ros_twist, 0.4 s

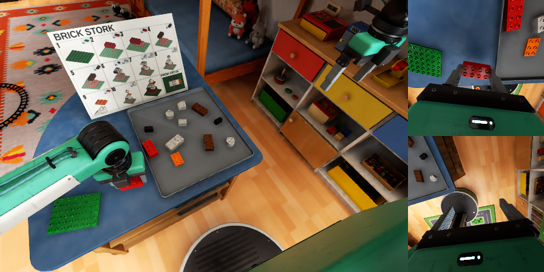R 422 -331 306, 0 0 -100, 0 -100 0, 110. L 443 269 73, 1 -1 -100, -11 -99 0, 63. Base. Camera 199 184 607, 49 -27 -83, -37 -92 8

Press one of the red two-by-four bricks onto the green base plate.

right_twist: {linear: {x: 0.000, y: 0.000, z: 0.000}, angular: {x: 0.00, y: 0.00, z: 0.00}}
right_gripper: {position: 0.110}
left_twist: {linear: {x: 0.009, y: 0.239, z: -0.005}, angular: {x: -0.01, y: 0.01, z: -0.10}}
left_gripper: {position: 0.052}
cmd_vel: {linear: {x: 0.000, y: 0.000}, angular: {z: 0.000}}
